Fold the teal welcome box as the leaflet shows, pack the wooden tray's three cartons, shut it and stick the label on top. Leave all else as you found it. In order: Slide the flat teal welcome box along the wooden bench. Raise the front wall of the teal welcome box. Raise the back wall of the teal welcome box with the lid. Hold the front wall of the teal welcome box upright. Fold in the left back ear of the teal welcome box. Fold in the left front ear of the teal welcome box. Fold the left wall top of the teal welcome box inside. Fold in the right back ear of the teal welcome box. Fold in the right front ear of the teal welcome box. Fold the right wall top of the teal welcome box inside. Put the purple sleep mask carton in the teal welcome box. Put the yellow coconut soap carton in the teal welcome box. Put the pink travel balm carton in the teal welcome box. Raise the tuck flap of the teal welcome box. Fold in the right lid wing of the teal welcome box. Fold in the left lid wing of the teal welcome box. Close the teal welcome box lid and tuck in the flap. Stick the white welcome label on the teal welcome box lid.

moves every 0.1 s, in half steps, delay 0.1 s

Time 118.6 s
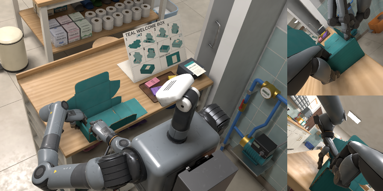C546 R471815486455572552446431549000t524543581i523544623m506544575r487540567e595807464 L453830502512599513418517446006t518461622i525438625m506439625r486439621e441775400

R571470540474484489500i500502501e574484525 L500496500t499503500i500499500m500498500r500498500
R581482553470482488500i500501501e584474540 L502466504t500503500i500498500m500497500r500497500
R582486556471484490500i500501501e584466548 L502432504500498500500t500501500i500499500m500498500r500498500
R582492560469484490500i500502501e587454554 L509422495498490502500t500508500i501494499m500494499r499494500
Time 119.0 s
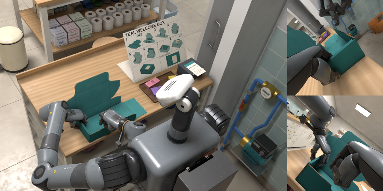C546 R485806493457584534435445553000t524543581i523545623m506544575r487540567e608804469 L453827502511599513418517446011t516464623i525437625m506436625r486437621e441774400

R580492565467486492500e588440560 L516430484498480502500t500504501i500499500m500499500r500499500
R577494573467486492500i500501500 L519450477499474504500t500509501i501495500m500494500r500495500
R574496580467488494500 L521470475497470504500t500505501i500499500m500499501r500499500
R569498584467490496500 L521482475496470502500t500509500i501494499m500494500r499494500
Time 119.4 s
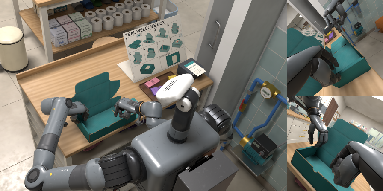C546 R502805507460591508426462555000t524544581i523547624m506544575r487540567e627791482 L455813499507599513425514436021t516470623i525433625m506433625r486433621e437769392

R565500587465490496500 L519488475496472502500m500497500
R559500589468492498500 L512492482498482502500
R553500588470494502500 L505498493500492500500i500499500m500499500
R536500560478498501500
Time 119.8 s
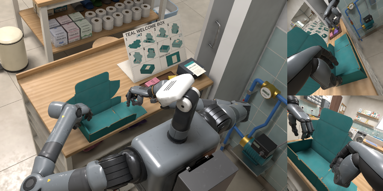C546 R516805524463591484420477556000t524544581i523547623m506544575r487540567e641768494 L459810494503599511438511422034t516478623i526428624m506428625r485428621e436767384

R513498527
L500500500
R500502496500500500500
hold
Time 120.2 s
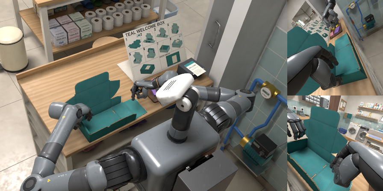C546 R521805532462589475420483557000t524544581i523547623m506544575r487540567e642759498 L459810495503599512439511422035t516479623i526428624m506427625r485428621e436767383

Ri500498500
Rt499500505i500504502m500500502
Rt498494524i502523505m500502516r500499509
Rt495473541i504544504m500521539r500506532
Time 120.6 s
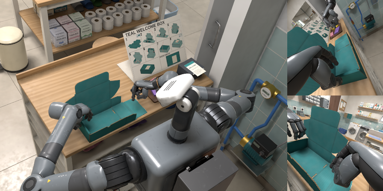C546 R521805532462589475420482557000t524544581i523547624m506544576r487540567e642759498 L459810495503599512439511422035t516479623i526428624m506427625r485428621e436767384

Rt494449536i505551499m500545546r498537552
Rt496451519m500555533r495563544
Rt498467501i502520495m500544511r496553524
Rt499486497m500525500r497534503
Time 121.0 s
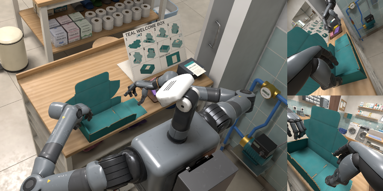C546 R521805532462589475420482557072t518501625i528598626m506582625r485570619e642759498 L459810495503599512439511422035t516479623i526428624m506427625r485428621e436767384

Rr499515498
hold
hold
hold
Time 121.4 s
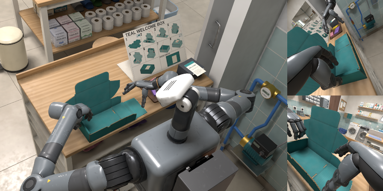C546 R521805532462589475420482557096t517488622i529604624m506607625r482606622e642759498 L459810495503599512439511422035t516479623i526428624m506427625r485428621e436767384

R515528522490500497500t500504501i500496501m500495500r500495500 L513498492498486500500
R526558545479502493500t500510502i499490501m500489500r501490500 L527496487498470498500i500499500
R518568562475506495500t500511501i499490500m500488500r501489500 L535496486498464498500i500501500m500501500
R498564565474510499500t500513501i499492499m500488500r501490499 L535496488500464498500i500499500
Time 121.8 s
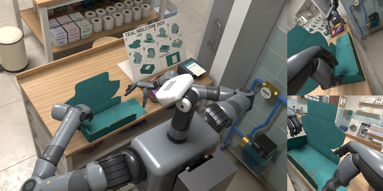C546 R523811536465588468420489559093t517491623i528599626m506602625r482602622e641758499 L462809493502599511447510416035t516479623i526428624m506427625r485428621e437768381

R475548558478518503500t500511500i499493499m500488500r501490500 L535498490500464498500t501496500i500502500
R460532549484526504500t500511500i499489500m500488500r501489500 L533498490498464498500t501499500i500501500r500501500
R455520542489530505500t500512500i499489500m500488500r501488500 L531496490498464498500t501497500m500501500
R456512534493530505500t500511500i499489500m500489500r501489500 L529496490498464498500t500501500
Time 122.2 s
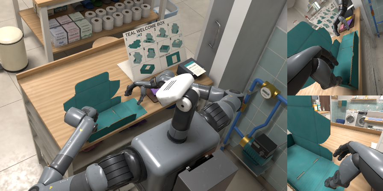C546 R519822548459581458428499569065t517506624i527587625m506586625r484588621e631767503 L469809491500599510472510405032t517477623i526428624m506428625r485428621e440773377

R472506520497520504500t500509500i500496500m500495500r501494500 L532496494498464498500
R489500507t500502500i500495500m500496500r500495500 L532498496498464498500i500499500
Rt500502500m500498500r500496500 L528498499498464498500i500501500
Rt500502500 L526498501496466499500
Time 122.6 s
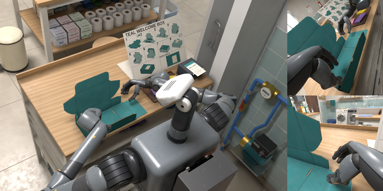C546 R512823553451578461438500578044t517517624i526578625m506577625r485578621e626772504 L476809489499600508498508400032t517477623i526428624m506429625r485428621e446782378

Rt501514498i499492499m500495499 L525498505496466499500i500501500
Rt500502500i500498500m500499500 L523502509494466499500
Rt500498500i500501500 L522508511492466497500
Rm500502500 L518516514488468497500i500499500r500501500
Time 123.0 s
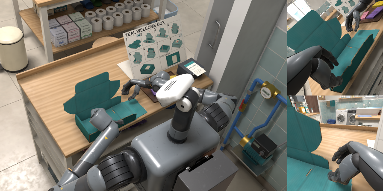C546 R512823553451578462438500578031t517524623i526571624m506573624r485575621e626772503 L481809490499600505524505403032t517478623i526429624m506429625r485428621e452789385

L514536514485476496500t500497500i500501500m500501500
Rm500501500 L510554513487484496500t500499500m500502500r500503500
L503558508492492497500t500496500i500504500m500504500r500504500
L500552504t500498500i500501500m500501500e503504496
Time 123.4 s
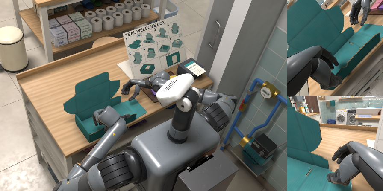C546 R512823553451578462438500579040t517518624i526575625m506575624r485575621e626772503 L484816493502600496542495409030t517476623i526430624m506430625r485430621e458793394

L498530502t500499500i500501500m500502500
L498510500t500499500
Lt500495499i500503499m500502499
Lt499500500i500499500m500501500
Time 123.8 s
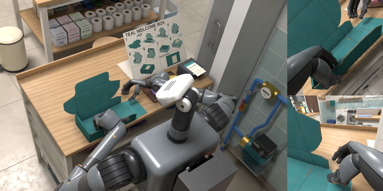C546 R512823553451578462438500579040t517518624i526575625m506575624r485575621e626772503 L484823493502600494543494410026t517474623i525431624m506433625r486433621e459794393

Lt500497500i500501500m500501500
Lt500502501i500499501m500499501
Lt500499500m500501500
Lt500502500i500501500m500499500
Lt500501500i500501500
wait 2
L504502501
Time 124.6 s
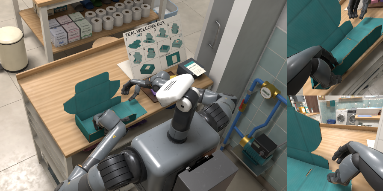C546 R512823553451578462438500578041t517518624i526575625m506575624r485575621e626772503 L484823493502600494543494410024t517473623i525433625m506433625r486433621e458794393

L509504505498498498500t500498500i500503500m500503500r500503500
Lt500495500i500505500m500505500r500505500
Lm500505500r500505500
Lt500496500i500505500m500505500r500505500
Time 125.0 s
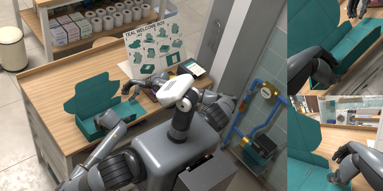C546 R512823553451578462438500578041t517518624i526575625m506575624r485575621e626772503 L485824494503600493544492410018t517471623i525436625m506436625r486436621e459794394

Lt500496500i500505500m500505500r500505500
Lt500496500i500505500m500505500r500506500
Lt500496500i499506500m500505500r501506500
Lt500496500i499506500m500505500r501506500
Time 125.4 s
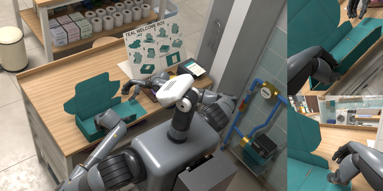C546 R512823553451578462438500578041t517518624i526575625m506575624r485575621e626772503 L485824494503600493544493410008t517466623i525441625m506442625r487443621e459794394

Lt500496500i499506500m500506500r500505500
Lt500496500i500502500
Lt501493498i500506498m500502499r500505500
Lt503479491i499514493m500504496
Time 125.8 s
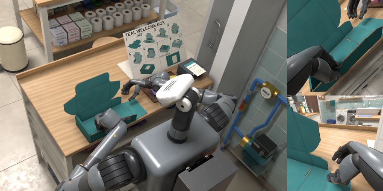C546 R512823553451578462438500578041t517518624i526575625m506575624r485575621e626772503 L485823494503600493544493410001t517463624i524445626m506447625r487448621e459794394

Lt505466482i498522489m500508494
Lt505464479i498524487m500510494
Lt505465480r501507497
L502504500r501507496
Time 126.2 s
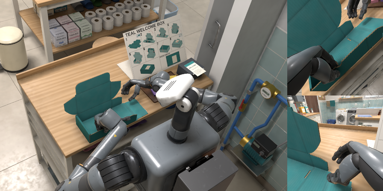C546 R512823553451578462438500578041t517518624i526575625m506575624r485575621e626772503 L485824494503600493544493410000t517460623i524446625m506448623r487451622e459794394

L502508500i498525488
L500508500m500509496
hold
hold
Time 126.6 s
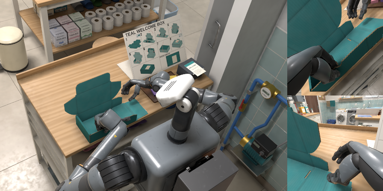C546 R512823553451578462438499578041t517518624i526575625m506575624r485575621e626772503 L485824494503600494544493410000t517460623i524446625m506449623r487452621e459794394

R485510490500504498500
R471518475501506496500
R468520466503506496500
R475514463505506495500
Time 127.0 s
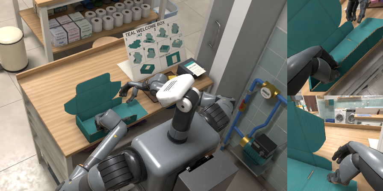C546 R510825550451579463440500580041t517518624i526575625m506575624r485575621e625774503 L485824494503600494544493410000t517461623i524446625m506449623r487452621e459794394

R493508461505504493500
R513502458505502493500
R521500457509500493500
R517500456515498492500
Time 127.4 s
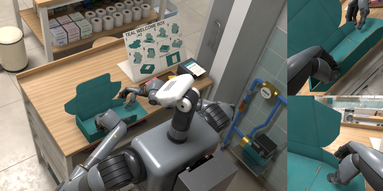C546 R509827541454583469443499582041t517518624i526576625m506575624r485575621e626779498 L485824494503600494544493410000t517461623i524446625m506449623r487452621e459794394

R507500459521496493500
R500502466528494497500t500503500i500499500m500497500r500497500
R490500469532494498500t500505500i500496500m500499500r500495500
R482500470536496498500t501515497i499491498m500496499
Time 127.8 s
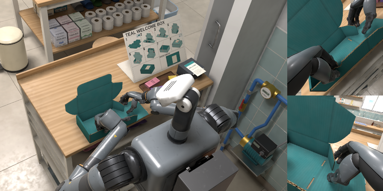C546 R510827534458589483440487579040t517519624i526577625m506574624r485574621e629783491 L485824494503600494544493410000t517461623i524447625m506449623r487452621e459794394

R476500471536500500500t502526493i499483497m500493498r500497500
R472502471536500502500t502529491i499482496m500491498r500497500e477546444
R469506474537502504500t503526489i499483495m500490497r500496500e470546439
R465510476537502506500t502516493i499488496m500491498r500496500e463550428
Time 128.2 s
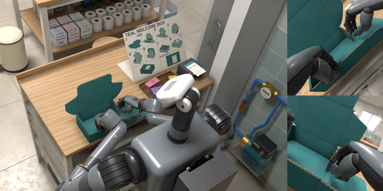C546 R506827529458591504440469574007t519542618i525563623m506568623r485570621e626793480 L485824494503600494544493410000t517461623i524447625m506449623r487452621e459794394

R461510479535502506500t500504500i499494499m500494500 Li498524487m500507496
R456510483531502506500t500496503i500497500m500499501
R453508492525502505500t498477507i501507503m500505503
R458506499519500504500t498480506i501508503r500499500
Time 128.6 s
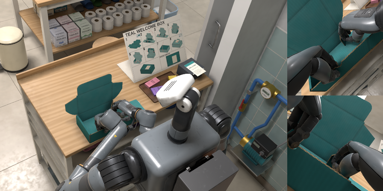C546 R497828525454584530444447563000t518548617i525559622m506560622r486566621e617803465 L485824494503600494544493410000t517461623i524447625m506449623r487452621e459794394

R486502502510498503500i501508503m500503502
R520500500504498503500t500496502i500501501m500500501r500498500
R545498505499496504500t501504500i500497499r500498500
R552496514496494502500t501512498i499493498m500498499r500497500
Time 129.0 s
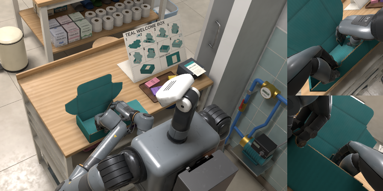C546 R496828525452581535444442559018t517530623i525565625m506564624r486564621e613805458 L485824494503600494544493410000t517461623i524447625m506449623r487452621e459794394

R549496524490490499500t502519494i499489496m500495498
R542496531486482498500t502521492i499488496m500494497e567448588
R535494538483476496500t502517493i499490497m500494498r500499500e567424619
R537494542481474494500t501508497i500494499m500497500r500497500e559404622
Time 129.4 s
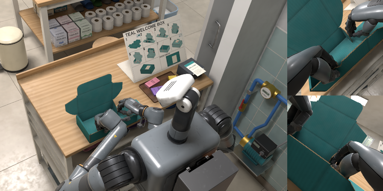C546 R506828529450583523438446557000t518547619i524556622m506558622r486562621e626798468 L485824494503600494544493410000t517461623i524447625m506449623r487452621e459794394

R557490535490472497500t499487505i500502502m500501503
R577486523499470506500t500496502i500499500m500502501r500496500
R589488503501468512500t500491504i500502501m500501501 Lm500506497
R589490485503468512500t501501500i500499500m500499500
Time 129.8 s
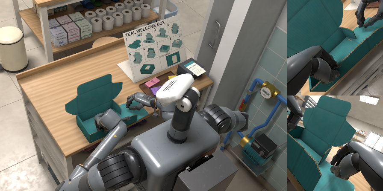C546 R519825535445583507428448546000t517541622i524557624m506558624r486558621e639780485 L485824494503600494544493410000t517461623i524447625m506449623r487452621e459794394

R576498460503474510500t502511496i500494498m500496499
R559506440503480508500t500500501i500501500m500501500
R546512428503486506500t500506498i500497499m500499499
R534514429500490504500t499492502i500501501m500501501
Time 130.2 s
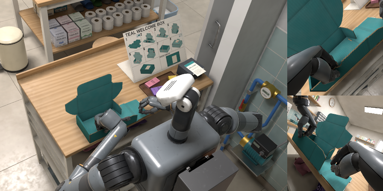C546 R533825527440580500425443532000t518544621i524556623m506556623r487557621e650771478 L485824494503600494544493410000t517461623i524447625m506449623r487452621e459794394

R503512445500494504500i500501501
R472508465500496502500
R455506475t500497501
R451504482500498498500
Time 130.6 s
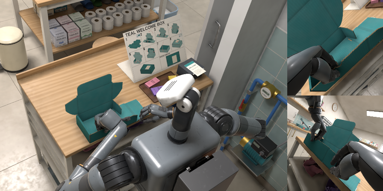C546 R533827515437578497425440528004t517537623i524557624m506557624r487557621e653773470 L485824494503600494544493410000t517461623i524447625m506448623r487452621e459794394

R456502501
R460500521
R461502531m500502501r500502500
R462502535
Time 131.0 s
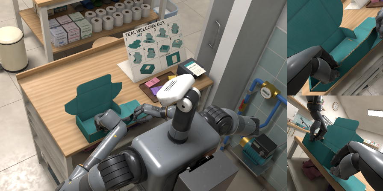C546 R526827516438578498424441528004t517536623i524557624m506555623r487556621e648776475 L485824494503600494544493410000t516461623i524447625m506448623r487452621e459794394

R462500533500498500500m500502501
R459498523500496502500m500503501
R455496508500494504500
R451494494500490504500m500502501
